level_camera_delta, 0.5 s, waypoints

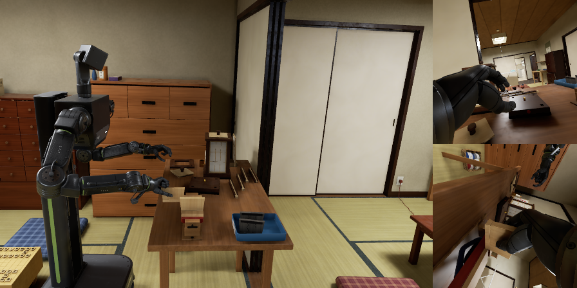R -181 606 1314, 86 50 11, -13 0 99, 9, tips 13 27 105, 20 48 105, 6 48 105, -8 35 50, -18 34 45. L -255 565 1700, 68 56 -48, -72 64 -27, 31, tips 12 -17 105, 20 -61 105, 5 -61 105, -8 -34 55, -18 -33 50. Base. Camera 1492, 1 27 96, 100 -4 0

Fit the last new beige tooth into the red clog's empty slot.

R509499501499500501491t500506498i499497499m500497499r500500500l500500500 L500500500500500500501t500501500i500500500m500500500l500500500 B500500500
